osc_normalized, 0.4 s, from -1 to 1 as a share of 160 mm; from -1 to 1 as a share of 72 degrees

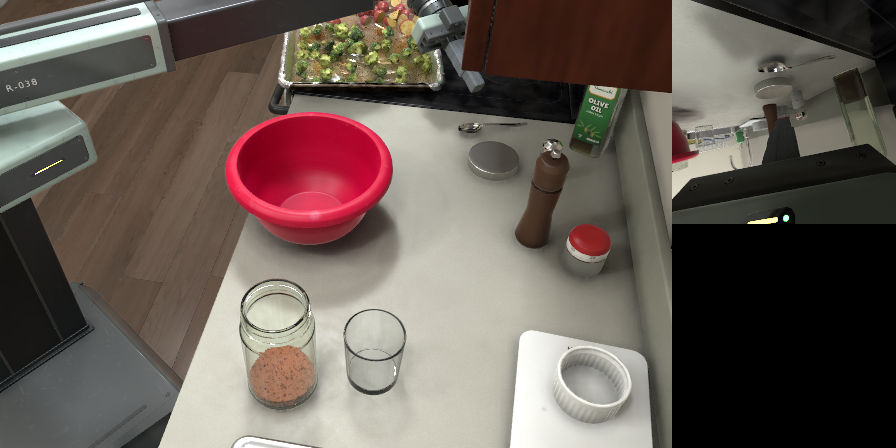R 547 765 108, 86 -29 -43, 32 95 0, 0. Camera 1102 -145 821, -49 49 -72, 71 70 0

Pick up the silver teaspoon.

[0.003, 0.003, -0.177, 0.000, 0.000, 0.000, 1.00]
